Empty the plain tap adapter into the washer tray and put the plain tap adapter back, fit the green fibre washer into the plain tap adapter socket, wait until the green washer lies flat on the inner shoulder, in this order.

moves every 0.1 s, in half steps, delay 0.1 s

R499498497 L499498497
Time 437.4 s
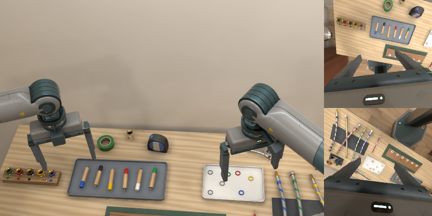C548 R543754418500600500403500476128e599711358 L419761436500600500597500524128e340693403

R497498497
R492500499501500503500
R485504501500502506500
R473508503500502511500
R461510507500504517500
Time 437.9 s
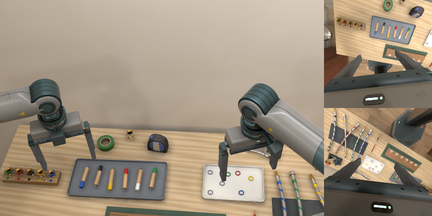C548 R541755418497600500403497477128e599711359 L419760436500600500597500524128e340693403

R447512510500506523500
R435514514498508529500
R423516516496510533500
R410514518496512539500
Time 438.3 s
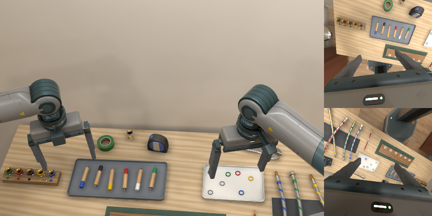C548 R532758421482598499403482481128e599715361 L419760436500600500597500524128e340693403

R399510520495514543500
R389504522492516548500
R379496525489518553500
R372488529487522557500
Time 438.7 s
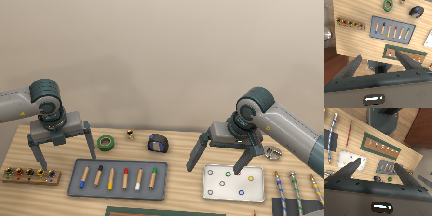C548 R515759425457590498410457490128e599720366 L419761436500600500597500524128e340693403

R368478534482526559500
R364468539479528562500
R364456543474532565500e486552548
R367448548468534567500e484548548
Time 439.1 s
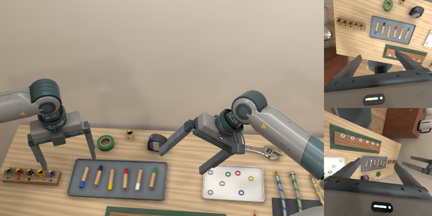C548 R493755432429570497430429510128e597729373 L419760436500600500597500524128e340693403

R374438557464536568500e479546550
R381434566459538568500e477544551
R388432577454540566500e473544556
R399434588448542566500e471546555
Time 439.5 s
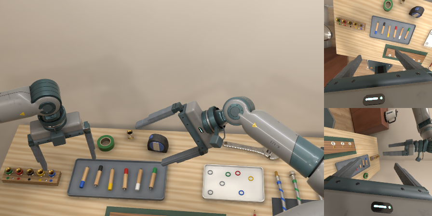C548 R473746442408539502465415539128e593736382 L419761436500600500597500524128e340693403

R410438599444544564500e465544559
R421448609439544560500e462544561
R431460615436544557500e460538562
R439478618437544553500e455538562
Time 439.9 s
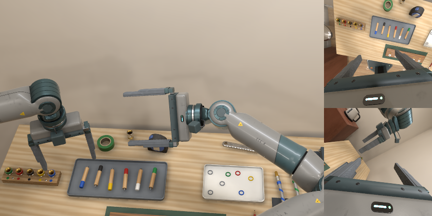C548 R459737460402508518507429570128e588743392 L419760436500600500597500524128e340693403

R442496615439544548500e453534562
R447514608444544541500e452530561
R451530601447542533500
R456548595447542527500
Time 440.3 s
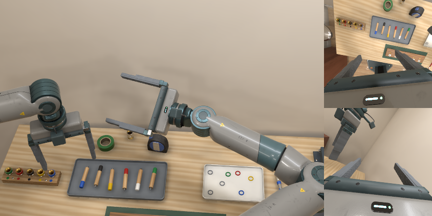C548 R450738479409493540540460583128e580748401 L419761436500600500597500524128e340693403

R459564587449542522500
R464578578451544518500
R470588568451542511500
R476598557453542506500
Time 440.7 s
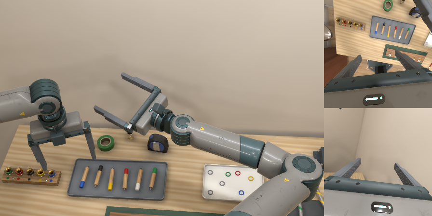C548 R444750493421498562562490578128e572751411 L419761436500600500597500524128e340693403

R484604548454542502500e447502551
R490610537458540497500e445496550
R496610526462540494500e446494548
R504606518465538491500e449490545
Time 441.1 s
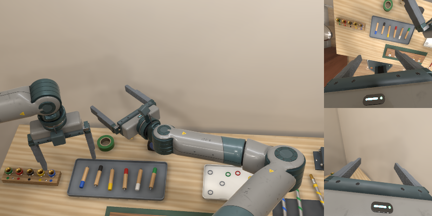C548 R442767500437514577578508562128e563751418 L419760436500600500597500524128e340693403

R509602510468536488500e448492542
R516594504471534487500e452492537
R520586497474532484500e452490536
R522578491477530483500e456488533
